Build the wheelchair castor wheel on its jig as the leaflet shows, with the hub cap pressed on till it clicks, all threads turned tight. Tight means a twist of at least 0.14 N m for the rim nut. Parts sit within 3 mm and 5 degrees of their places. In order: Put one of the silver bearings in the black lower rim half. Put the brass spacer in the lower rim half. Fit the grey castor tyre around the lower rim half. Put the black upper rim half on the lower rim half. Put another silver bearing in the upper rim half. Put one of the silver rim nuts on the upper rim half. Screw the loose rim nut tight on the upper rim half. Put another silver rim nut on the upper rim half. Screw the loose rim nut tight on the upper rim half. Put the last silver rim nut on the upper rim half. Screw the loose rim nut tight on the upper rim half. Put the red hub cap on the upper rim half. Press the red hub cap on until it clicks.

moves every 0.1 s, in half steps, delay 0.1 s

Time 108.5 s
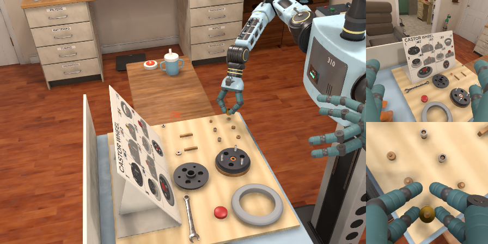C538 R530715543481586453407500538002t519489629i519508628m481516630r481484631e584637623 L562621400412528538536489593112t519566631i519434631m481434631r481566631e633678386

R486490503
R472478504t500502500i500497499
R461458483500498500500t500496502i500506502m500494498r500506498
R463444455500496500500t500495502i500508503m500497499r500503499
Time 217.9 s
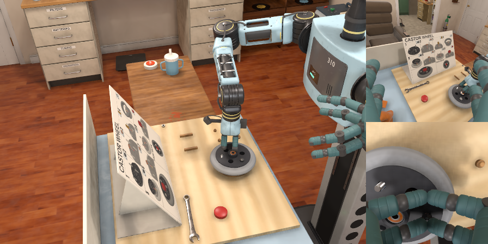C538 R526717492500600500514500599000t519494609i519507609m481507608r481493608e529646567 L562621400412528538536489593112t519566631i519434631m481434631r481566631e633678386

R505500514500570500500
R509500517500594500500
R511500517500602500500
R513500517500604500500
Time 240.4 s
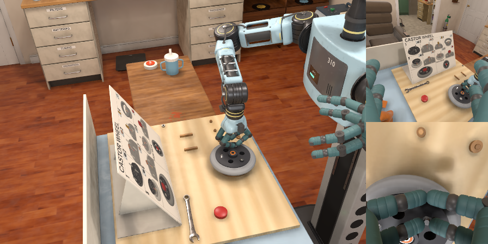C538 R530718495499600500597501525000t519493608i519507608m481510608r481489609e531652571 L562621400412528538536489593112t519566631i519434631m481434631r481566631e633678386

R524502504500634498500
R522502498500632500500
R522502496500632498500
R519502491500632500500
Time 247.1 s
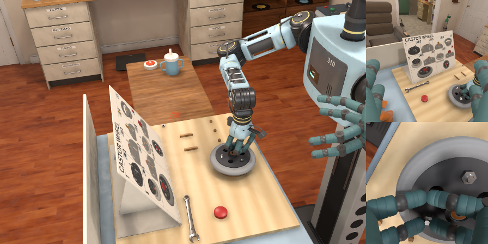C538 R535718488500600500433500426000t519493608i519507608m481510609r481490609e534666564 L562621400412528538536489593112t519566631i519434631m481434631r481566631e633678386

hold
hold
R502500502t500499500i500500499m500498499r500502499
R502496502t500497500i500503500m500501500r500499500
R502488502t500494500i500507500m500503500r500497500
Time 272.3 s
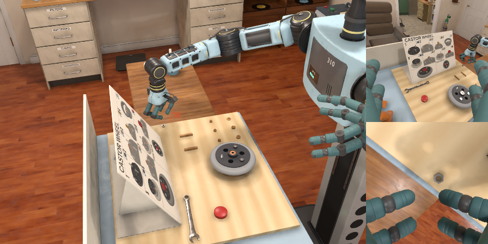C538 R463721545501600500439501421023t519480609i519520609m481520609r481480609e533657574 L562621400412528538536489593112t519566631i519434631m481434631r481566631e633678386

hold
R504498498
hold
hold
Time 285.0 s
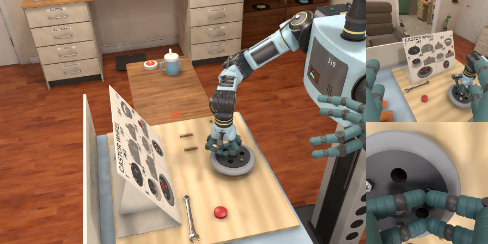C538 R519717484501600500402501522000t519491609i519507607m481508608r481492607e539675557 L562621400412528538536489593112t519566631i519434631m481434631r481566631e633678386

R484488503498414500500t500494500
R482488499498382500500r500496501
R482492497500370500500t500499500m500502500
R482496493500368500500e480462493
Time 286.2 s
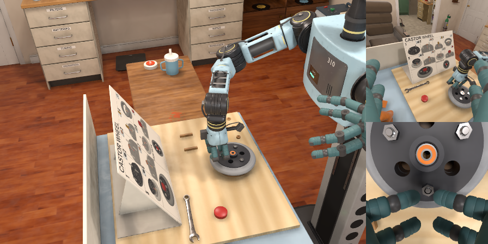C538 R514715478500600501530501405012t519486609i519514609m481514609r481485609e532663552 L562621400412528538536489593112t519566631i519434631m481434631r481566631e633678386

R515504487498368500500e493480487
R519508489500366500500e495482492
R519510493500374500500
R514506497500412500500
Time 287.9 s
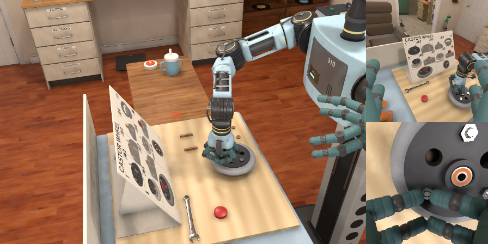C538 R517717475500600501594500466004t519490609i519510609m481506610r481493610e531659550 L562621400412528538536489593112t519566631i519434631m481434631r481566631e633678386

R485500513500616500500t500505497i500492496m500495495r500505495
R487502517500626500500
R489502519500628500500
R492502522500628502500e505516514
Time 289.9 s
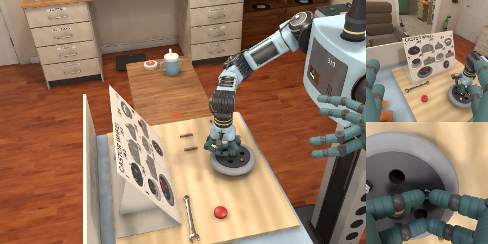C538 R519717484500600500403500523003t519490609i519509609m481506608r481494608e539676557 L562621400412528538536489593112t519566631i519434631m481434631r481566631e633678386

R500500504t500503499i500496498m500498499r500502499
R500496504500492500500t500499500i500499500m500499500r500500501
R494492504500454500500t500498500i500502500m500502500r500498500e488480503
R486488503500412500500t500496500i500505500m500504500r500496500e480466503
R482488499500382500500t500496500i500505500m500507500r500494500
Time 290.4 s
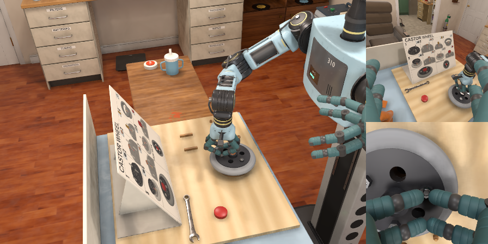C538 R518716484500600500400500501007t519488609i519511609m481508608r481492609e537673557 L562621400412528538536489593112t519566631i519434631m481434631r481566631e633678386

R482492497500372500500
R482496493500368500500m500505500r500496500
R485498489500368500500
R489498485500366500500
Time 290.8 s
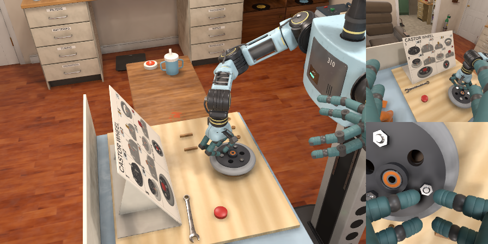C538 R515716483500600500428500430013t519485609i519514609m481514609r481486609e534668556 L562621400412528538536489593112t519566631i519434631m481434631r481566631e633678386

R491498483500366500500
R495498482498366500500
R499500482500368500500
R503498482500368500500e491476481
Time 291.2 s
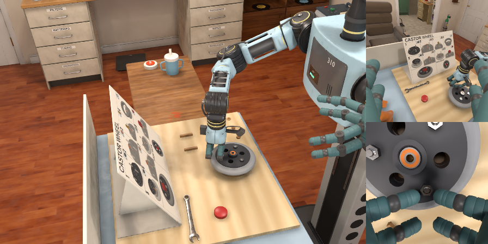C538 R513715480500600500491500400013t519485609i519514610m481514609r481486609e533665554 L562621400412528538536489593112t519566631i519434631m481434631r481566631e633678386

R507500482500368500500e491474481
R513500485500366500500
R515504487500366500500
R519506489500368500500
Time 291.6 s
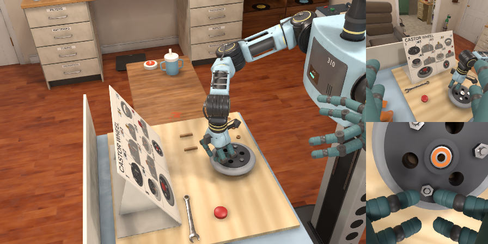C538 R515716477500600501565501424013t519485609i519514610m481514609r481486609e532661551 L562621400412528538536489593112t519566631i519434631m481434631r481566631e633678386

R519508491498374500500
R514506497500412500500
R508504501500454500500
R504500502500484500500
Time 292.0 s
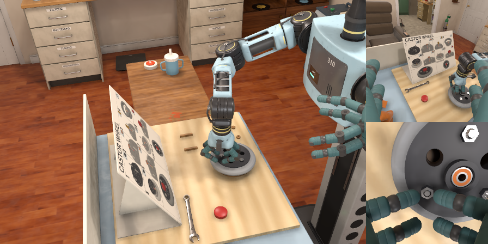C538 R517717475500600501598501479013t519485609i519514610m481514609r481486609e531659550 L562621400412528538536489593112t519566631i519434631m481434631r481566631e633678386

hold
hold
R502500502
R502500502500502500500t500505500i500495500m500495501r500505501
R500502502500504500500
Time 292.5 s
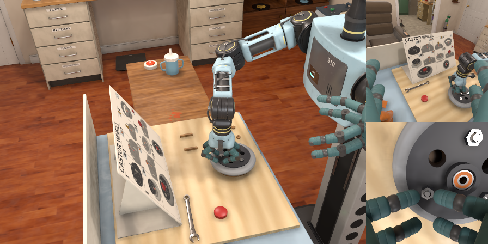C538 R517717475500600501598500482012t519486609i519514609m481514609r481486609e531659550 L562621400412528538536489593112t519566631i519434631m481434631r481566631e633678386

R500502502500506500500t500505499i500495499m500495500r500505500
R500500502500508500500t500505500i500499500m500495500r500505500
R500500502500510500500t500500499m500495500r500505500
R500502502498514500500t500500499i500499500m500499500r500501500
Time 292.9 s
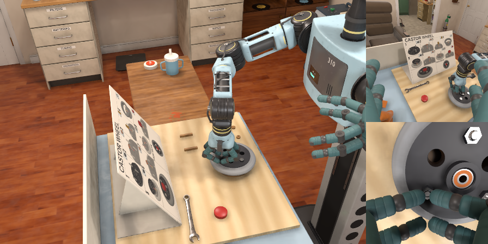C538 R517717475500600501598500479003t519491609i519511609m481508609r481492609e531659550 L562621400412528538536489593112t519566631i519434631m481434631r481566631e633678386

R498502504498536500500t500502499i500497498m500499498r500501498
R491500507500572500500t500504498i500495497m500496496r500504496
R487500511500604500500t500505497i500493496m500495495r500505495e502508504
R485502515500622500500
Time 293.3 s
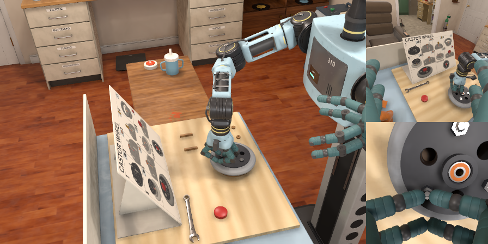C538 R516717475500600501588500453003t519491609i519510609m481506608r481494608e531660550 L562621400412528538536489593112t519566631i519434631m481434631r481566631e633678386

R487502517500628500500m500496497r500504497
R491500519500630500500
R494500522500630500500
R498500524500630500500
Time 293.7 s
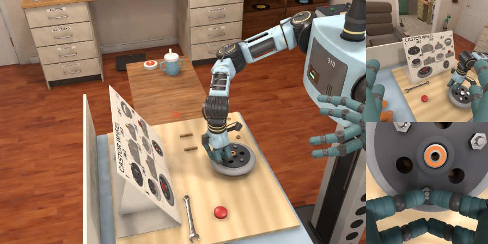C538 R514717478501600500523500403003t519491609i519510609m481506607r481494607e532663552 L562621400412528538536489593112t519566631i519434631m481434631r481566631e633678386

R502502522500630500500
R504502522500630500500e509518519
R509502521502630500500
R513502519502630500500
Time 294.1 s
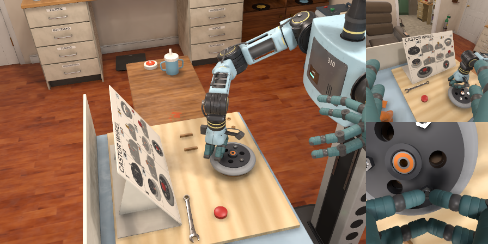C538 R514717482501600500457500410003t519491609i519510609m481506607r481494607e534666555 L562621400412528538536489593112t519566631i519434631m481434631r481566631e633678386

R515502517500628500500
R517502513500628500500
R519500509500630500500
R520500505502630500500
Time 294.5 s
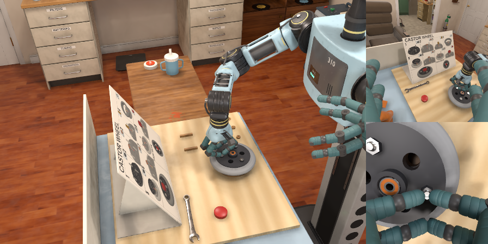C538 R517717484501600499403500475003t519490609i519510609m481506607r481494607e537672558 L562621400412528538536489593112t519566631i519434631m481434631r481566631e633678386

R518502503502606500500
R510502503500564500500
R504502502500528500500e500502500
hold
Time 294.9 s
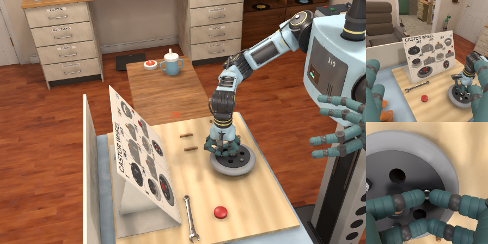C538 R519717484500600499402500522003t519490609i519510609m481506607r481494607e539676557 L562621400412528538536489593112t519566631i519434631m481434631r481566631e633678386

hold
hold
R500500504t500504497i500495497m500497498r500503498
R500496504500492500500t500501499i500498499m500499499r500501499
R494492504500456500500t500499500i500501500m500501500r500499500
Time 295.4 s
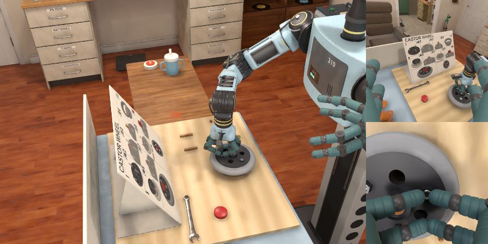C538 R519717484500600499402500522003t519490609i519510609m481506607r481494607e539675557 L562621400412528538536489593112t519566631i519434631m481434631r481566631e633678386

R486486503500414500500t500497500i500504500m500503500r500497500
R482488501500384500500t500495500i500506500m500505500r500495500
R482492497500370500500t500496500i500504500m500506500r500494500
R482496493500368500500m500505501r500495501
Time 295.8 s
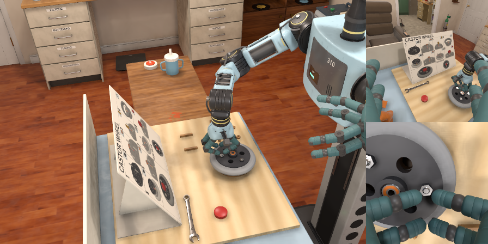C538 R517716484500600500404500473011t519486609i519514609m481510607r481490608e537672558 L562621400412528538536489593112t519566631i519434631m481434631r481566631e633678386

R485498489500366500500
R487498485500366500500m500502501r500498501
R491498483500366500500
R497498482498368500500e487470481
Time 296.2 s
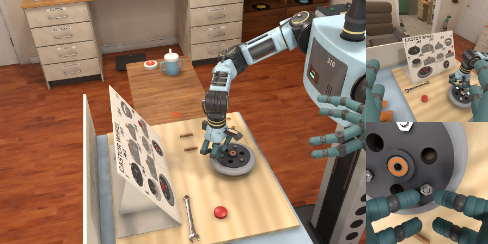C538 R514716481501600501462501408013t519485609i519514609m481514608r481486608e533666555 L562621400412528538536489593112t519566631i519434631m481434631r481566631e633678386

R499500482498368500500
R503498482498368500500
R507500482500366500500
R511500483500366500500
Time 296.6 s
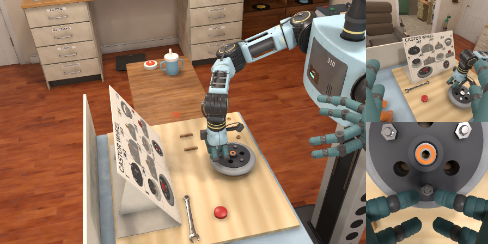C538 R514716478501600501539500408013t519485609i519514609m481514609r481486609e532662552 L562621400412528538536489593112t519566631i519434631m481434631r481566631e633678386

R515504485500366502500
R519506489498368500500
R521510493498374500500
R514506497500412500500e496488496
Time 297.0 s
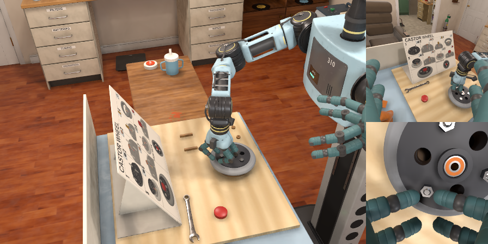C538 R516717475500600501593500463013t519485609i519514609m481514609r481486609e531660550 L562621400412528538536489593112t519566631i519434631m481434631r481566631e633678386

R508504501500454500500
hold
hold
R502498502
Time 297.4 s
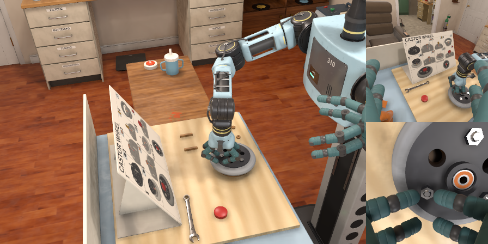C538 R517718475500600501598500482013t519485609i519514609m481514609r481486609e531659550 L562621400412528538536489593112t519566631i519434631m481434631r481566631e633678386

hold
Rt500505500i500495500m500496501r500505501
R500500502500504500500
R500502502500506500500t500505500i500495500m500495500r500505500
R500500502500508500500t500505500i500495500m500495500r500505500
R500500504500510502500t500501500i500501500m500495500r500505500
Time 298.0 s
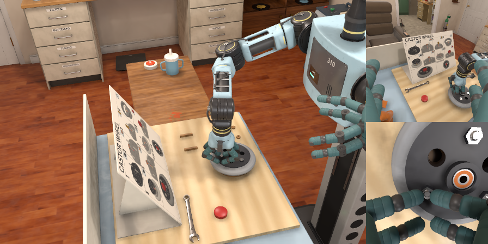C538 R517718475500600501598500481004t519490609i519510609m481511609r481490609e531659550 L562621400412528538536489593112t519566631i519434631m481434631r481566631e633678386

R500502504500514502500t500499500i500501500m500495500r500504500
R496502506500536500500t500502498i500497498m500499498r500501498
R491502507500572500500t500504498i500494497m500497496r500503496
R487502511500604500500t500505497i500492496m500495495r500506495
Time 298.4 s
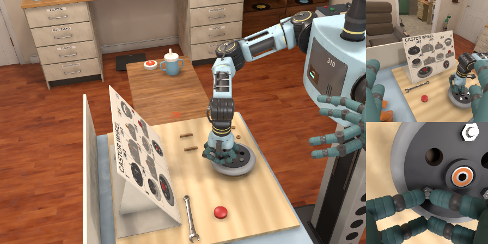C538 R517717475500600501596501471004t519491609i519510609m481507610r481494610e531659550 L562621400412528538536489593112t519566631i519434631m481434631r481566631e633678386

R487502515498622500500i500492495r500505496
R489502517498628500500
R491502519500630500500e505514514
R494502522500630500500
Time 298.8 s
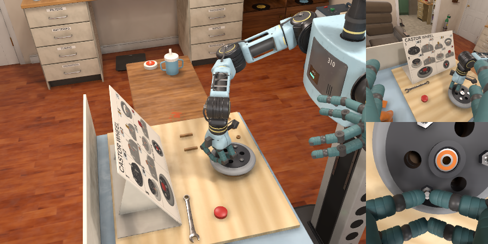C538 R514717477501600501558500418003t519491609i519510609m481506608r481495608e532662551 L562621400412528538536489593112t519566631i519434631m481434631r481566631e633678386

R498502522500630500500
R502502522500630500500
R504502522500630500500
R509502521502630500500
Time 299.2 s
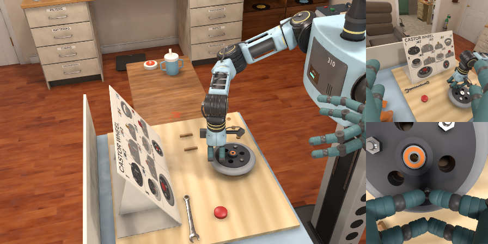C538 R514718480501600500484500401003t519491609i519510609m481506608r481495608e533665554 L562621400412528538536489593112t519566631i519434631m481434631r481566631e633678386

R513502519502630500500
R515502517500630500500e513526513
R517502513500630500500e513526511
R519502509500630500500e516528505
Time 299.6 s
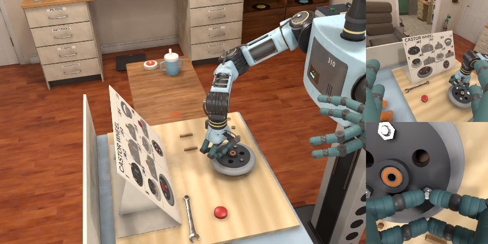C538 R515718483501600500420501440003t519491609i519510609m481506608r481495608e536670557 L562621400412528538536489593112t519566631i519434631m481434631r481566631e633678386

R520502505502630500500e518530499
R518502503500606500500
R510502503500566500500
hold
